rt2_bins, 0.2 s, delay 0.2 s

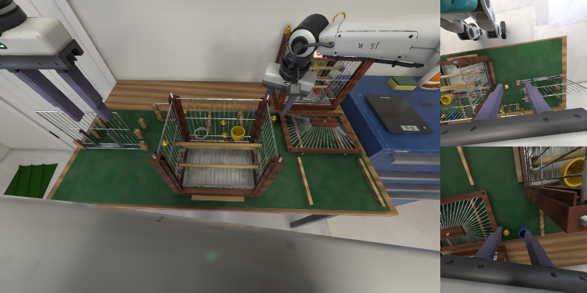R 581 -131 941, 20 -1 -98, 23 97 3, 57. L 349 315 1098, 3 -1 -100, -9 100 -1, 54. Base. Head 7 57. Camera 139 9 1350, 54 7 -84, 12 -99 0

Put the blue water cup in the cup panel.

0 142 138 115 124 124 151 142 127 129 129 128 128 128 147 128 128 128 128 128
